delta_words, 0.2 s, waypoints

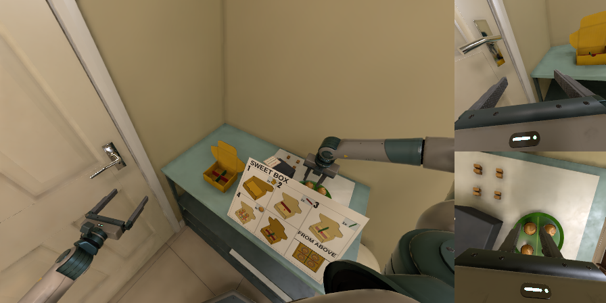R 421 685 505, 11 98 14, 79 0 -61, 50. L -409 624 383, 16 18 97, 98 11 -18, 128. Base. Camera 755, 0 69 72, 100 0 0

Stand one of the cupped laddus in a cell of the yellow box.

R left 2 down 20 near 2 tipaway 0 L right 0 tipaway 0 B500500500
